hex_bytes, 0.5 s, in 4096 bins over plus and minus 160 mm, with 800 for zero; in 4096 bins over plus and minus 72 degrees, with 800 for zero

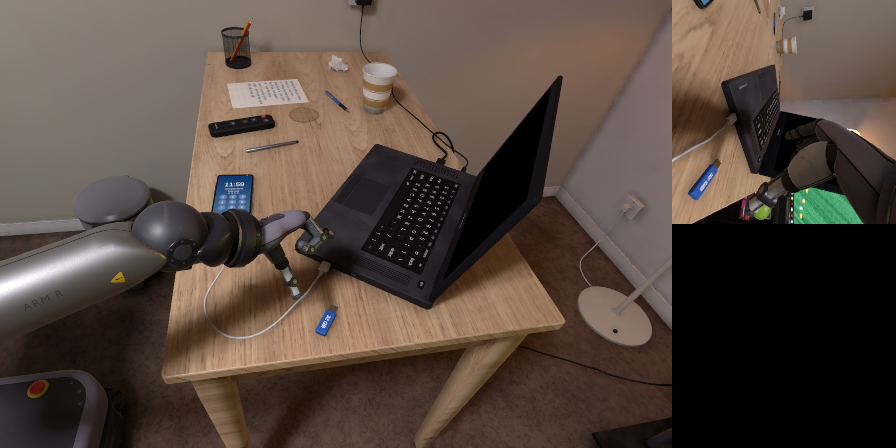R -4 408 334, 61 79 -8, 42 -23 88, 61, tips 13 -11 103, 13 89 104, 5 37 63, -8 34 55. Camera 522, 5 71 71, 100 -7 0

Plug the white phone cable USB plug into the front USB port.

done
